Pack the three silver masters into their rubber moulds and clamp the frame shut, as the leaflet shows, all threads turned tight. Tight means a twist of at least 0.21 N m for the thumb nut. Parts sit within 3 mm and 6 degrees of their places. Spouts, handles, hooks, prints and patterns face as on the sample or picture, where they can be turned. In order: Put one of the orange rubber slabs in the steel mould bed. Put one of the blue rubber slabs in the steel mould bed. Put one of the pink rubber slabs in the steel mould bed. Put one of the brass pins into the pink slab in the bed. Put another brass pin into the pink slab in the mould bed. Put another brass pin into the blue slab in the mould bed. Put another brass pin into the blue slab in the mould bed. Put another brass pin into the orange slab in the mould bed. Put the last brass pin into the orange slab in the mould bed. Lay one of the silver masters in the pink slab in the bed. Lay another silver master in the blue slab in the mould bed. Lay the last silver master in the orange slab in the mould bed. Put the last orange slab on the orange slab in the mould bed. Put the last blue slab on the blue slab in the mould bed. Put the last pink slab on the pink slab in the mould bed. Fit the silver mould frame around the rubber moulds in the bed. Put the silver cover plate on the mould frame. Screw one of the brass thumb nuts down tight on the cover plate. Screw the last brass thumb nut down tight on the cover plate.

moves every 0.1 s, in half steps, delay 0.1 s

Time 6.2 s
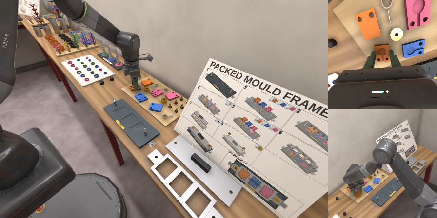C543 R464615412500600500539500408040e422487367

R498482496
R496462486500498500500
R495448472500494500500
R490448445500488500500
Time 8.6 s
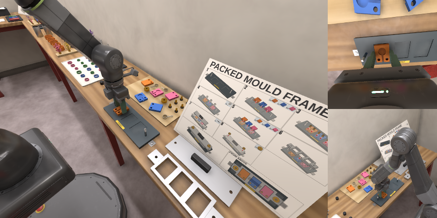C543 R456612367500600500569500427040e419471345

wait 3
R498504500
R496510500
R496512500
R498508500
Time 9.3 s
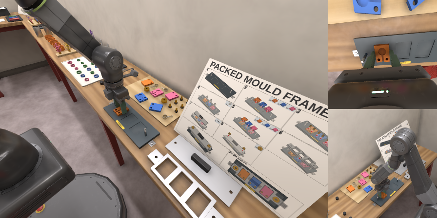C543 R455614367500600500569500427040e420472346

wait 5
R498502498
R498498500
hold
R498502498
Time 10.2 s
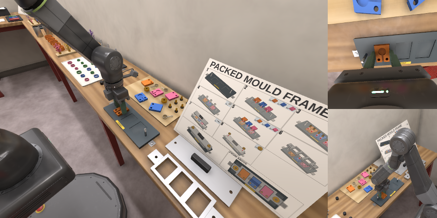C543 R455614367500600500569500427040e420472346

R498504498
R498506498
hold
R498506498498500502500
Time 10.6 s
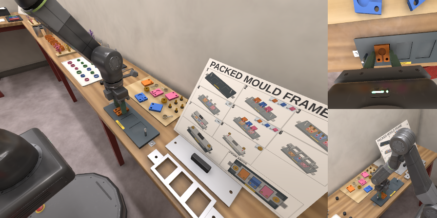C543 R455614368501600501569500427040e420472346

hold
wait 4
R498502496
R498498496
hold
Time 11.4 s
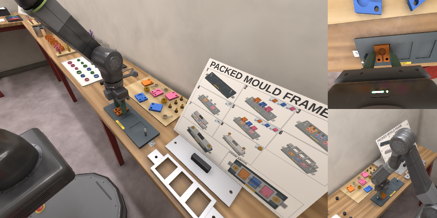C543 R455614368500600500569500427040e420472346

R500502498
R500504498
R500504498
R498502498
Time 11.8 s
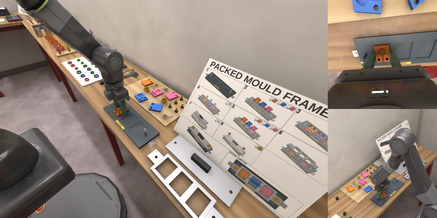C543 R455614367500600500569500427040e420472346

hold
hold
hold
R498500498500500500511
R498498498
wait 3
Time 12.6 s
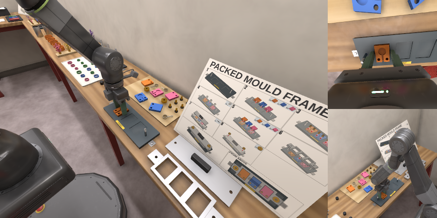C543 R455614367500600500569500427051e420472346

hold
R500478498
R502456502500494500500
R514454519502468500503
R528464537500438500500
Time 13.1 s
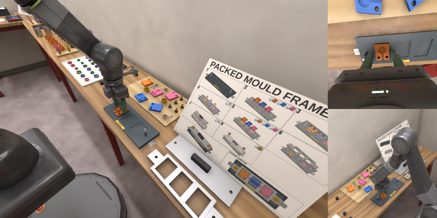C543 R455610367500600500570500429051e418470343

R538478548500420500500
R540490552500414500500
R540498550500414500500
R538500548500416500500
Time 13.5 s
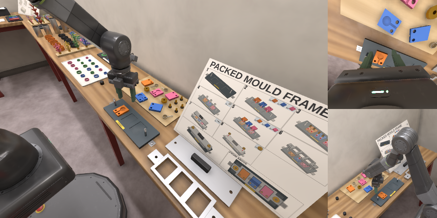C543 R463604377500600500597500476054e419471344

R533502543502426500500
R528502537502436500500
R523504530500448498500
R519504522500460498500
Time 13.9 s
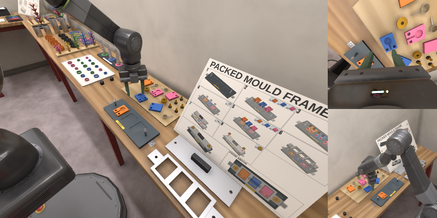C543 R470605387499600500595501532054e424476350

R512506515500470500500
R509504511502480500500
R505506507502486500500
R502508504500490500500
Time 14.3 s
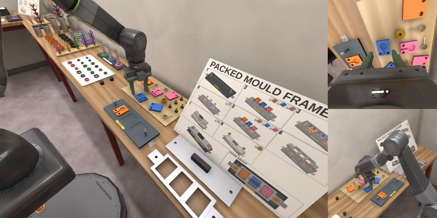C543 R474606391500600500584500554054e426478353

R502508502
R500504500
hold
hold
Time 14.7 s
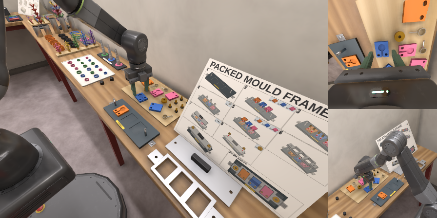C543 R474608392500600500582501557054e427480354

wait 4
R498514498
R498530498
R500532498
R500526498
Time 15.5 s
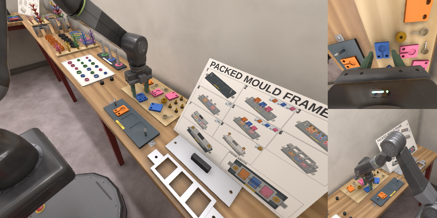C543 R474611392500600500582500557054e428481356

R498514498
R498504500
hold
R500498498500500500460
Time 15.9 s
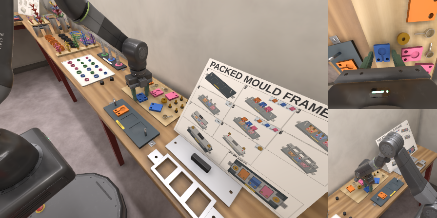C543 R474615392500600500582500557054e429483357

R500498498500500500460
R500498498500500500460
hold
R498500500500500500460
R498500500502500500490
